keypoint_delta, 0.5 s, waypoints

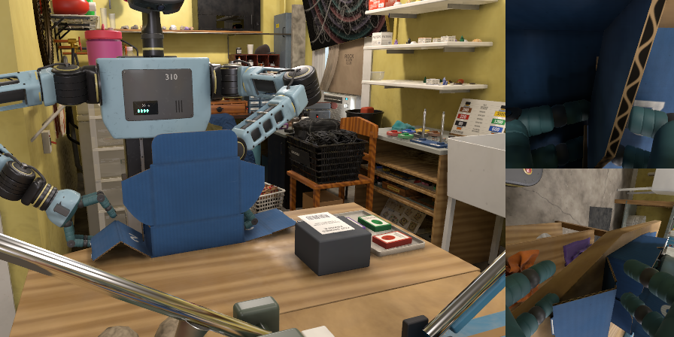R -355 381 963, 76 60 25, 53 -80 29, 62, tips 19 -39 122, 19 39 122, -19 39 122, -19 -39 122. L -55 419 992, 2 100 0, 92 -2 38, 0, tips 18 7 105, 19 -5 105, -19 -5 105, -19 7 105. Base. Camera 1290, 0 24 97, 100 1 0

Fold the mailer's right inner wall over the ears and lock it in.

R520470485500500500500500500t500500501i500500500m500500499r500501500 L500510503500500502500500502t500488491i500517484m500518484r500481483 B500500500
